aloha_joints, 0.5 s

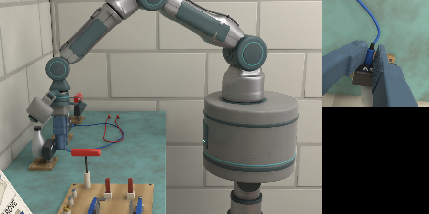R joints -23 54 79 10 45 13, 634 286 62, -1 12 -99, -6 99 12, 14. Torso joints 257. Base. Camera 199 1621 552, 8 -96 -26, -100 -8 0
[-0.398, 0.948, 1.370, 0.166, 0.790, 0.223, 0.15, 0.257, 0.000, 0.000, 0.000]

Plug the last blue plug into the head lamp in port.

[-0.374, 0.706, 1.741, 0.060, 0.520, 0.375, 0.15, 0.257, 0.000, 0.000, 0.000]
